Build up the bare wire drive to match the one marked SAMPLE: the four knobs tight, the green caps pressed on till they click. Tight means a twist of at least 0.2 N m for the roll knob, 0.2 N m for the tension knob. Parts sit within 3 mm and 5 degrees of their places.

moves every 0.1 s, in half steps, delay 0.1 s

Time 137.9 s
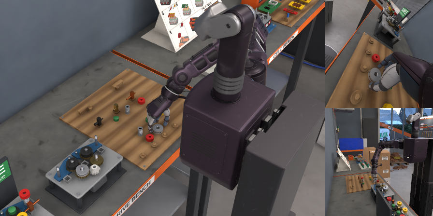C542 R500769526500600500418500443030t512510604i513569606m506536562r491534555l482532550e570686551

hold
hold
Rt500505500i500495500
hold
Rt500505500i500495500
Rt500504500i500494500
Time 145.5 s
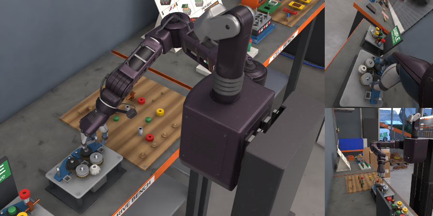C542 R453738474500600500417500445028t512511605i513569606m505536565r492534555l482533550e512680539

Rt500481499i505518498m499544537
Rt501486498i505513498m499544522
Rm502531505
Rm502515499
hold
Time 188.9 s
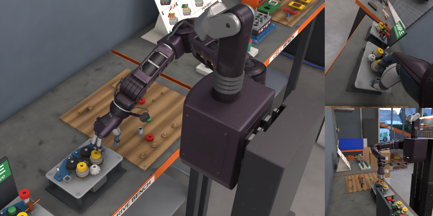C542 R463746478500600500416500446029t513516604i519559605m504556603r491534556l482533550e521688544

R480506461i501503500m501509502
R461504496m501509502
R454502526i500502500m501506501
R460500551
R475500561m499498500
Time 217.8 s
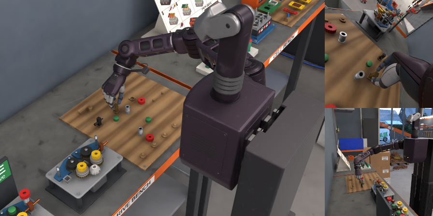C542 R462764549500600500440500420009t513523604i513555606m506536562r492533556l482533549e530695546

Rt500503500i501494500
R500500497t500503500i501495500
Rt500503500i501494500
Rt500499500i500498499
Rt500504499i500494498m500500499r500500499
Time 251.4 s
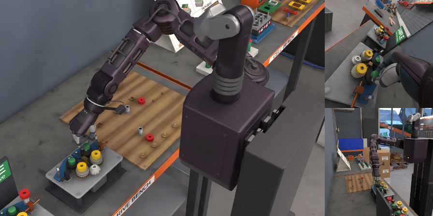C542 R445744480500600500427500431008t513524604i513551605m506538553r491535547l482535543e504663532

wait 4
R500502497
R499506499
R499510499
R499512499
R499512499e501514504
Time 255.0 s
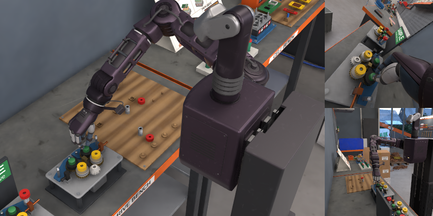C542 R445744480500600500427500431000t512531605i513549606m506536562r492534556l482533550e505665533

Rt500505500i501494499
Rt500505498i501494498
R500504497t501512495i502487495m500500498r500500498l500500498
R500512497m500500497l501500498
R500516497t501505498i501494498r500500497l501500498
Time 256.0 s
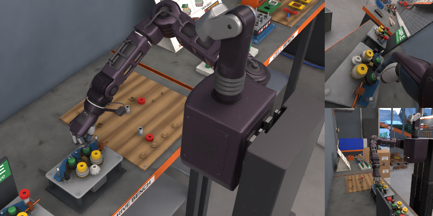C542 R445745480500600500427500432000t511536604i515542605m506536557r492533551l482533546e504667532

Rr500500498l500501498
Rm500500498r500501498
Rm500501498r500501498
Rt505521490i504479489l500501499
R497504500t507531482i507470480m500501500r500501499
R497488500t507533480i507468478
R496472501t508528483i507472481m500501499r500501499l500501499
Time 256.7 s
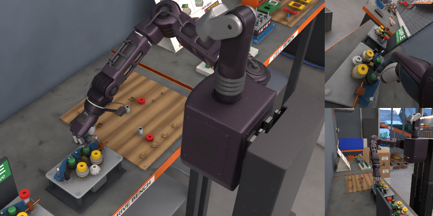C542 R446745480500600500427500431000t509537603i515540605m506537553r492534548l482535543e504666532

R500458500t504496502i499509505m500501498r500501498e511470503
R503464497t504491504i498517510l500501498e507476502
R502474496t503489505i498519510m500499499r499501499l500500499
Rt503490504m500498502r499500502l500499502
Rt502493503i500509504m500498504r500499503l501499503
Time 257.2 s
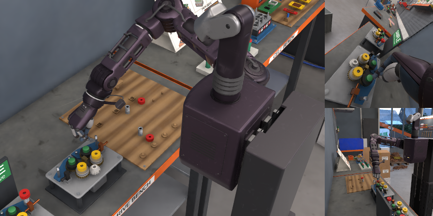C542 R445738480500600500427500431000t509545599i516532601m506539552r492536546l482536541e506662533

R500500497i501507503m500498504r500499503l501499503
Rm500499503r500500502l501499502
Rt503496501
Rr500500501l500500501
Rm500500501l500500501
hold
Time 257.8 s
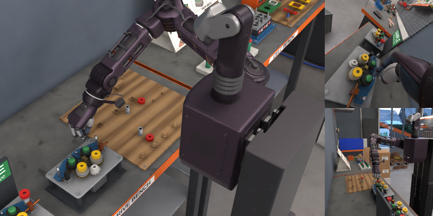C542 R445738480500600500427500431000t508542600i517536603m506537557r492535551l482534546e506662533

R500502497
Rt502497501
Ri501505502
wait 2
Rt501496502i501505502
Rt499486504i501515504m499499510
Rt500471506i504532505m499506529r500500501l500500501
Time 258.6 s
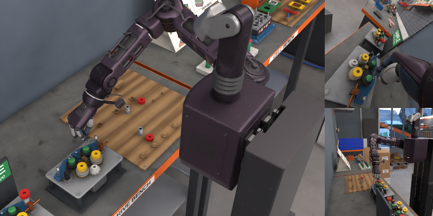C542 R445738480500600500427500431000t508541600i518538604m506537557r492535551l482534546e506662533

Rt501459503i503542501m499536545r500500502l500499502
Rt503460498i503536496m501548536l500499503
Rr500500502
Rt502487497i500511497m500520502
Rt501496499m500511499r500500502l500500501
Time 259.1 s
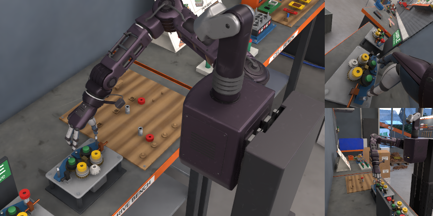C542 R445738480500600500427500431076t510492604i522584606m505578606r492535553l482533549e506662533

Rt501499500
hold
R508500503t501518502i499489501m500488500r500499501
R521502516t501518502i499488501
R540506537500498500500t501515501i499487500m500488500
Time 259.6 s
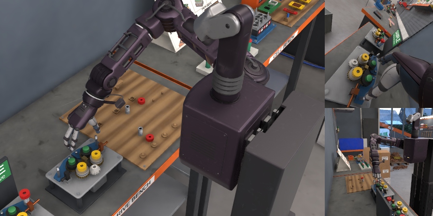C542 R445738480500600500427500431080t512492604i521586605m505586605r492535555l482533550e506662534

R561508560500494500500t500511500i500489500m500488500
R576512577500492500500t500513500i500488500m500488500e588516557
R582512582500492500500t500509500i500488500m500488500
R582512580500492500500t500504500i500490500m500495500
R582512580501490499500t500503500i500495500m500495500
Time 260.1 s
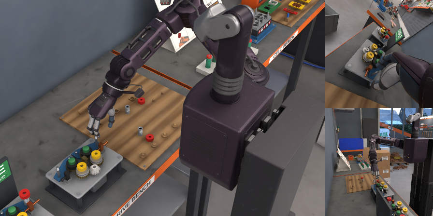C542 R460740495500600500430500428037t512515605i520565605m505565605r492534555l482533550e524665545

R582514580501490499500t500503500i500497500m500496500e609532533
R580518581501490499500i500498500m500498500e605530523
R572532572500490500500t501513497i499493498m500494498r500500498l501500499e589534513
R557550556500490500500t500501500i500499500m500499500r500499500l501500500
R538562535i500502500r500500501
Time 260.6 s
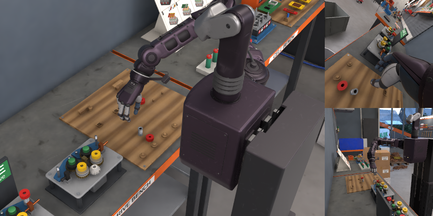C542 R480745515499600500436500423025t513521604i520557605m505559605r492534555l482533549e550673552

R519564518501496499500r500500501l500500501
R505552506t500498500
R499536499
R499520499
R500508497
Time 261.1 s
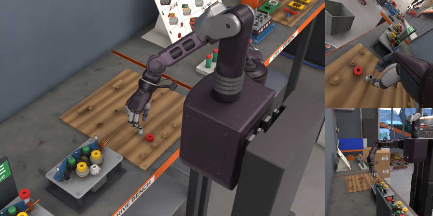C542 R485758520500600500439500421027t512520604i520559605m505559605r492534556l482533550e553682553

hold
hold
hold
hold
R500510497
R501522499
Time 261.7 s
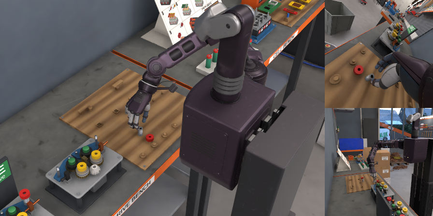C542 R485760520500600500439500421027t512520604i520559605m505559605r492534556l482533550e552682552

R501530499
R500532500499500499500
R499524499
R500518497
hold
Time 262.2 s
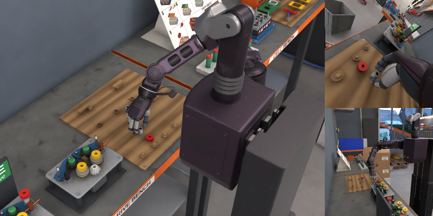C542 R485766521500600500439500421027t512520604i520559605m505559605r492534556l482533550e551686552

hold
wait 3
Rt500505500i500496500m500495500
hold
Rt500505500i500496500m500495500
Rt500504500i500496500m500495500
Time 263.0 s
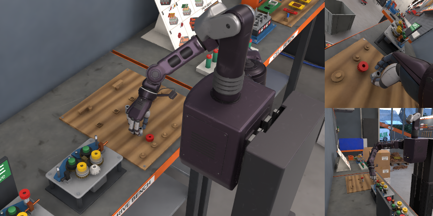C542 R485767520500600500439500421020t512523604i520557605m505555605r492534556l482533550e551687552

Rt500503500i500496500m500495500
Rt500504500i500496500m500495500
Rt500504500i500496500m500495500
Rt500504500i500496500m500495500
Rt500499500i500496500m500500499
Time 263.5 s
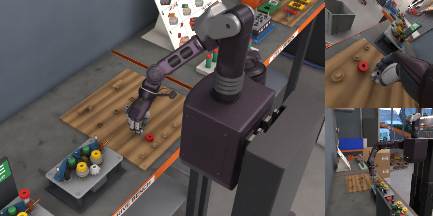C542 R485767521500600500439500421009t513528605i520551605m505549606r492534556l482533550e551687552

Ri500495500m500500499
Ri500495500
Rt500502500i500497500
Rt501508498i499499499m500497499r500500499
Rr500500498l500500498
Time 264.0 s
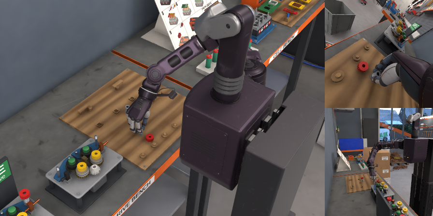C542 R485767520500600500439500421008t512526605i520545606m505548605r492534556l482533550e551687552

R499490499i499499499r500500497e499488501
R499470499i499497499m500496499l501500498
R497440494t500507498i499496498m500496498r500500498l501500498
R495410491r500500498
R481398477i500496499l500500498
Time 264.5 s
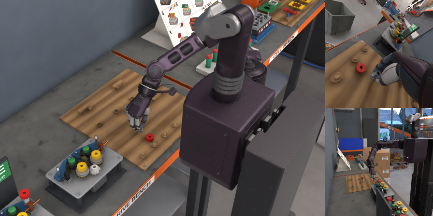C542 R485762520500600500439500421006t513529604i520547605m506548606r492534553l482533547e552683552

R461406455r500501498
R443424435t500508498i499496499m499495498l500501499e439448493
R431438422t500507498i499497499m499496498l500501499
R425450416r500501499
R426458414m500496499
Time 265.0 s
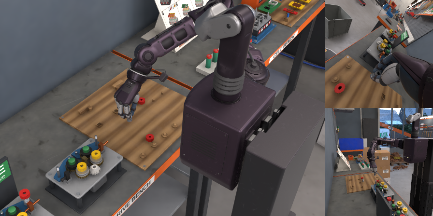C542 R474741510500600500439500421005t513529604i520546605m505548605r492534550l482534545e543671551

R424468412e401466464
R422478409e397468453
R420490410501502501500
R419496409t500508498m500495498r500500499
R419498409t500509497i499496498m500495497l500501499
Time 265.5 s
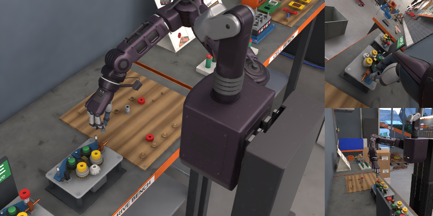C542 R455734489501600500439501421005t513529604i520546605m505548606r492535549l482534545e518663542

R419500409499502501500r500501498e414502430
R421500412l500501499e422504428
R425500416l500500499e428510425
R435504427l500500499
R449512441
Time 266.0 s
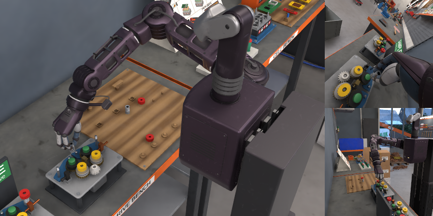C542 R436734467501600500438501422005t513529604i520546605m505548605r492536548l482535544e497664524

R468520462
R482522481
R493516493t499508498i499497499
R499508499t499506499i499498500
Rr500500501l501500501
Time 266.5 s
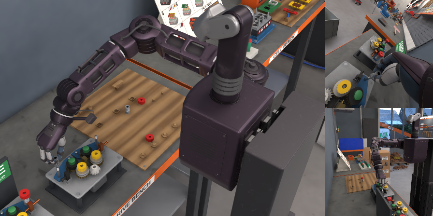C542 R428738459500600500438500422005t513529604i520546605m505548605r492536547l482535543e490669516

Rt500507498m500496498
hold
hold
hold
hold
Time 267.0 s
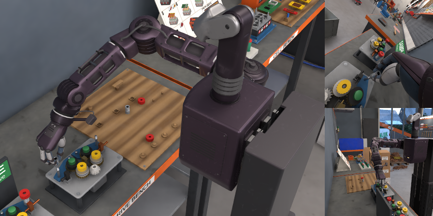C542 R428738459500600500438500422006t512529605i520546606m506548605r492536548l482535544e490670516

R503502497
R503506497
R503510497
R503512497
R503512497
R501512499
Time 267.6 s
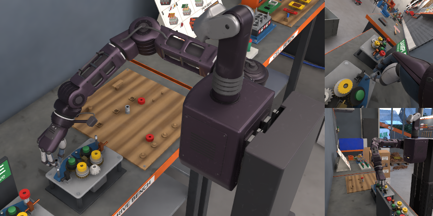C542 R428740459500600500438500422006t512529605i520546606m506548605r492536548l482535544e489671516

R501512499
R500512497
R500512497
R501512499
R501512499
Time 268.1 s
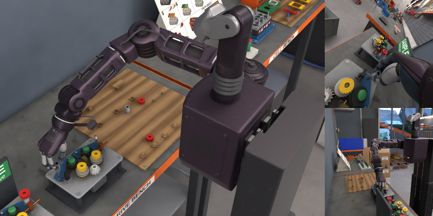C542 R428743459500600500438500422006t512529605i520546606m506548605r492536548l482535544e489673515

R501512499
R500512497
R501512499
R501512499e496504496
R501512499e499500496
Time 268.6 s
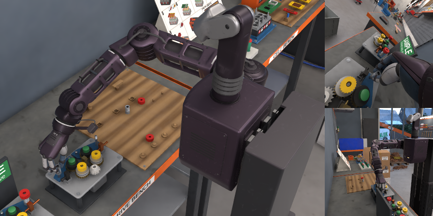C542 R428746459500600500438500422006t512529605i520546606m506548605r492536548l482535544e489675515

R500512497
R501512499
R501508499
R503512497
R502510496
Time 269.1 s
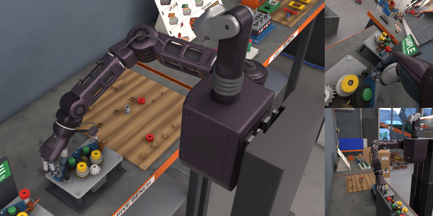C542 R428749459500600500438500422006t512529605i520546606m506548605r492536548l482535544e488676514

hold
hold
R501500499t500505499i500498499m499497499
R501498499t500502500i500499500m500499500
Rt500499500i500501500m500501500
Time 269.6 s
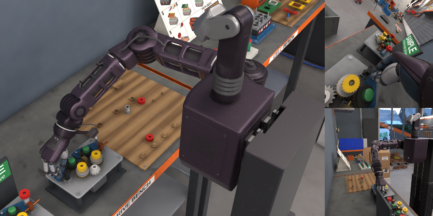C542 R428750459500600500438500422006t512528605i520546605m505548605r492536548l482535544e488677514

R500496497t500497500i500504500m501503500
Rt500495500i500505500m500505500
R501492499t500490500i500513500m500511500r500500501l500499501
R503478500t500494500i500510500m500508500r500498505l501498503
R504458507m500505500
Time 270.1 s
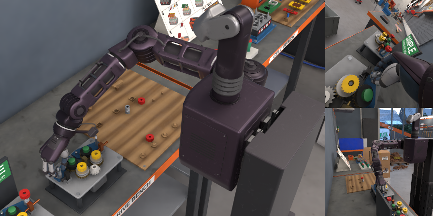C542 R428749459500600500438500422023t512520605i520555606m506556605r492536549l482534544e488676514

R516446532500502500500r499500503l500499504
R532444561r500500502
R546466588500506500500r500500502l500500502e558464572
R553488601500508500500e566480575
R554504608500508500500l500500501e571498574
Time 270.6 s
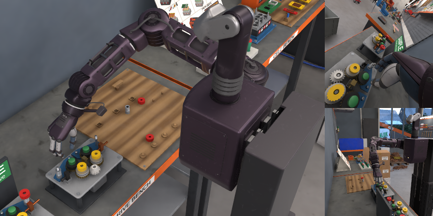C542 R434739472499600500436500424027t512519605i520559605m506559605r492534554l482533549e496668524

R555508607500508497500e576510571
R554508605500508497500e584514567
R554508605501508499500e585518560
R554508605500508500500e587518553
R552508607500508500500e585516544
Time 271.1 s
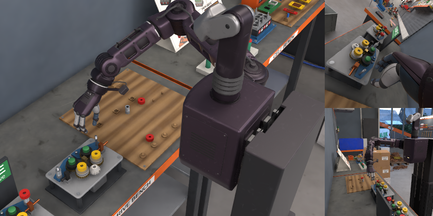C542 R448740499500600500430500428027t512519605i520559605m506559605r492534555l482533550e515670541

R554508605501508499500
R552506604501508499500
R552506607501508499500
R552506607501508499500e577518519
R552508607500508500500e566516513
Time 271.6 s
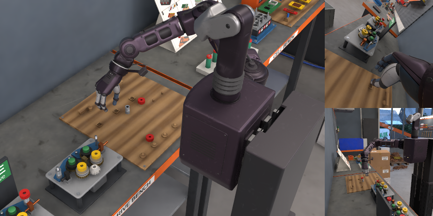C542 R461742526500600500426500433027t512519605i520559605m506559605r492534555l482533550e536675550

R551514603500508500500e559518508
R545534587500508500500e542524505
R534556566501508499500
R520566539501506499500
R509564516
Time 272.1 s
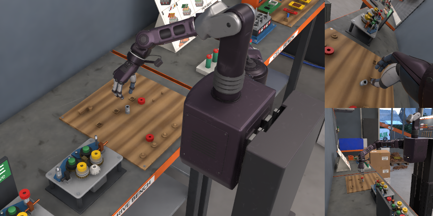C542 R472751547500600499421499438027t512519605i520559605m506559605r492534555l482533550e548681552

R501546501
R499530499
R500512497
hold
hold
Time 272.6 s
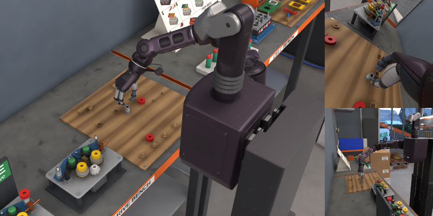C542 R472759549500600500421500439027t512519605i520559605m506559605r492534555l482533550e547687552

R500500497
hold
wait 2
R500508497
R500520494
R500530494
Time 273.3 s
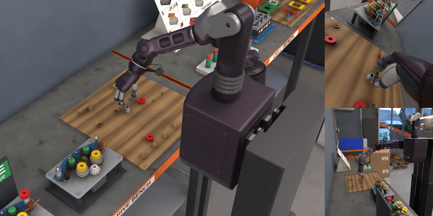C542 R472760549500600500421500439027t512519605i520559605m506559605r492534555l482533550e547687552

R499530496
R500524497
R500516497
hold
R500502497
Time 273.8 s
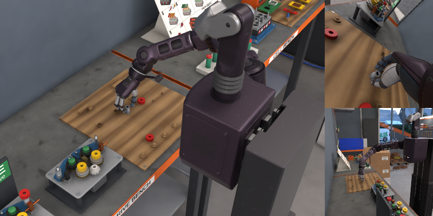C542 R472767548500600500421500439027t512519605i520559605m506559605r492534555l482533550e545691551

hold
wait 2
Rt500507500i500495500m500495500
hold
Rt500507500i500494500m500495500
Rt500506500i500494500m500495500
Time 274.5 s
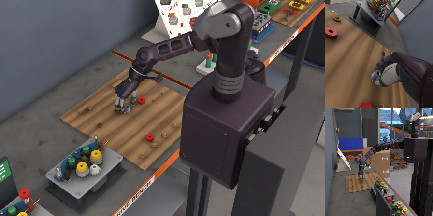C542 R472767548500600500421500439017t512525605i520555605m506555605r492534555l482533550e545691551

Rt500506500i500494500m500495500
Rt500506500i500494500m500495500
Rt500507500i500494500m500494500
Rt501505498i499498499m500498499
Rt501510496i499496498m499497498r500500499l500500499
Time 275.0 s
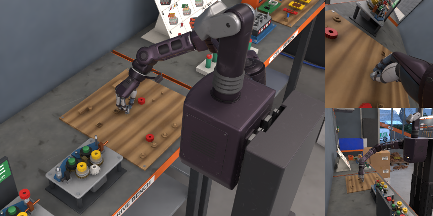C542 R472767548500600500421500439007t512530606i521548606m506549606r492534555l482533550e545691551

Rt501512495m499496497r500500498l501500498
R500488497t501510496i499495498
R500470497t501509497r500500498l501500498
R498444491r500500498l500500498e512462508
R494418479e514446509
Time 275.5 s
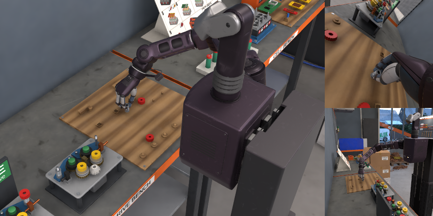C542 R472763548500600500421500439005t512532604i520549606m505549605r492534552l483533547e546690551

R486410456500498500500r500500498l500500498e507442507
R475422428500496500500
R467438408500494500500r500500498l500501498
R463450398500494500500
R463456395500494500500r500500498e454456491
